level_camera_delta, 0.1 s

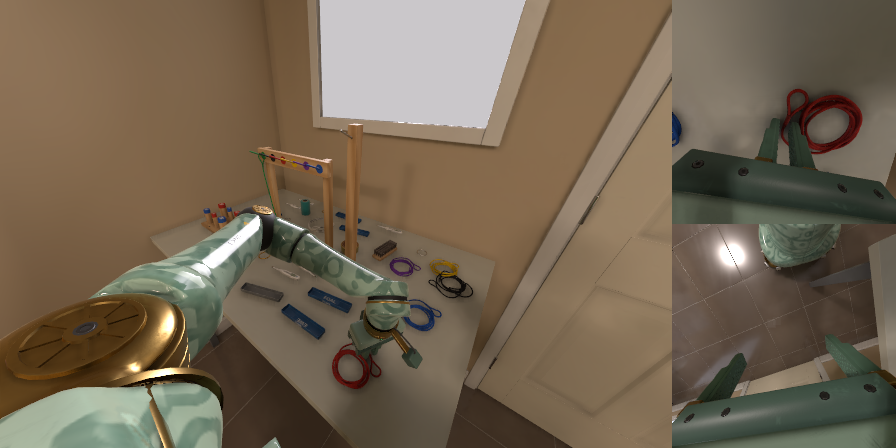R 356 416 0, 0 100 0, -67 0 74, 110. L 80 530 312, -7 99 13, -92 -1 -40, 14. Base. Head 48 30. Camera 543, 0 50 87, 100 0 0

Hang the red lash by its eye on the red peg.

R500500500 L503502496488514495500 B500500500
